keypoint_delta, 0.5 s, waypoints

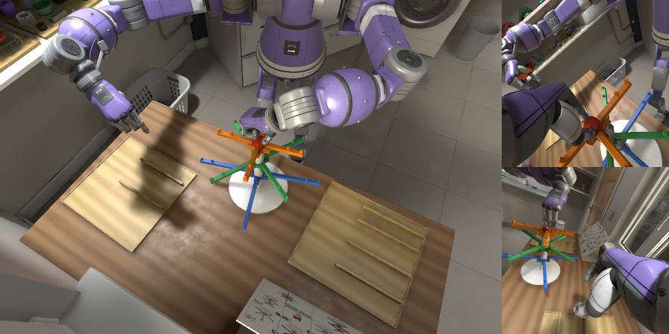R -304 602 496, 25 97 7, 63 -10 -77, 29, tips 15 16 125, 15 77 125, 6 43 74, -10 40 66. L 15 623 461, -1 100 -1, 80 0 -60, 8, tips 17 -31 124, 15 -63 125, 6 -44 69, -10 -41 61. Base. Camera 918, -1 86 51, 100 1 0

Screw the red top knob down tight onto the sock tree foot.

R500500501498501503504500496t500500500i500501500m500501500r500500500 L501500502494500501504500499t498500500i500502500m500500501r500501501 B500500500
